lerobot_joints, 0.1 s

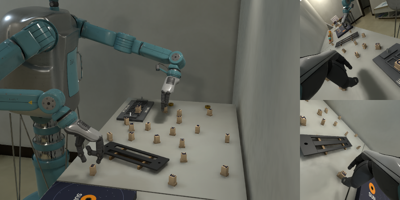R joints -50 41 45 129 51 -52 12, 285 -482 56, 0 0 -100, 98 -17 0, 19, tips 15 24 124, 15 71 126, 7 44 74. L joints 82 -7 -82 25 112 -76 -75, 541 -39 70, -15 3 -99, 20 98 0, 19, tips 15 -23 124, 16 -71 125, 6 -44 74. Torso joints 267. Base. Camera 460 -1396 564, 1 95 -32, 100 -2 0
{"right_j1.pos": -49.9, "right_j2.pos": 40.7, "right_j3.pos": 45.3, "right_j4.pos": 129.0, "right_j5.pos": 50.7, "right_j6.pos": -51.5, "right_j7.pos": 12.2, "right_grip.pos": 19, "right_thumb_x.pos": 15.3, "right_thumb_y.pos": 23.5, "right_thumb_z.pos": 124.3, "right_index_x.pos": 15.1, "right_index_y.pos": 70.6, "right_index_z.pos": 125.7, "right_middle_x.pos": 6.6, "right_middle_y.pos": 43.8, "right_middle_z.pos": 74.1, "left_j1.pos": 82.1, "left_j2.pos": -7.0, "left_j3.pos": -81.5, "left_j4.pos": 24.6, "left_j5.pos": 112.1, "left_j6.pos": -75.8, "left_j7.pos": -75.4, "left_grip.pos": 20, "left_thumb_x.pos": 15.4, "left_thumb_y.pos": -23.5, "left_thumb_z.pos": 123.9, "left_index_x.pos": 15.6, "left_index_y.pos": -70.8, "left_index_z.pos": 125.3, "left_middle_x.pos": 6.0, "left_middle_y.pos": -43.7, "left_middle_z.pos": 74.4, "t1.pos": 267.0, "forward.pos": 0.0, "left.pos": 0.0, "turn_left.pos": 0.0}

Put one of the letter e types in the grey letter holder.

{"right_j1.pos": -49.9, "right_j2.pos": 40.7, "right_j3.pos": 45.2, "right_j4.pos": 128.9, "right_j5.pos": 50.6, "right_j6.pos": -51.4, "right_j7.pos": 12.2, "right_grip.pos": 20, "right_thumb_x.pos": 15.5, "right_thumb_y.pos": 23.5, "right_thumb_z.pos": 124.3, "right_index_x.pos": 15.0, "right_index_y.pos": 70.3, "right_index_z.pos": 125.7, "right_middle_x.pos": 6.5, "right_middle_y.pos": 43.5, "right_middle_z.pos": 73.9, "left_j1.pos": 80.4, "left_j2.pos": 2.3, "left_j3.pos": -81.0, "left_j4.pos": 39.3, "left_j5.pos": 108.3, "left_j6.pos": -63.2, "left_j7.pos": -53.3, "left_grip.pos": 20, "left_thumb_x.pos": 15.5, "left_thumb_y.pos": -24.2, "left_thumb_z.pos": 124.0, "left_index_x.pos": 15.5, "left_index_y.pos": -69.7, "left_index_z.pos": 125.3, "left_middle_x.pos": 5.9, "left_middle_y.pos": -43.9, "left_middle_z.pos": 74.6, "t1.pos": 267.7, "forward.pos": 0.1, "left.pos": 0.0, "turn_left.pos": 0.0}
